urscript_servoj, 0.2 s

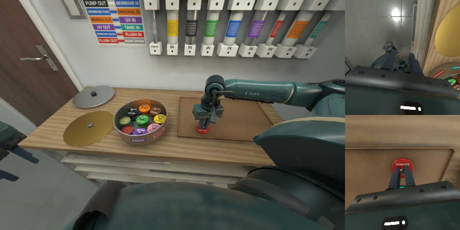R joints 70 77 -78 125 -98 86 65, 352 -318 846, 0 0 -100, 31 95 0, 14. L joints 129 60 -125 120 -74 81 -82, 383 265 949, -1 0 -100, 71 -70 0, 36. Torso joints 326. Base. Head -26 44. Camera 103 -36 1258, 64 -31 -70, -44 -90 0
servoj([1.2267, 1.3391, -1.3624, 2.1763, -1.7056, 1.5087, 1.1431]) # right
rq_move(223) # right
servoj([2.2521, 1.0515, -2.1827, 2.0913, -1.2851, 1.4155, -1.4356]) # left
rq_move(172) # left
set_torso([0.326])
set_base([0.000, 0.000, 0.0000])
set_head([-0.4551, 0.7721])

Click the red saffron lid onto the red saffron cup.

servoj([1.2559, 1.3435, -1.3342, 2.1844, -1.6671, 1.5512, 1.1522]) # right
rq_move(237) # right
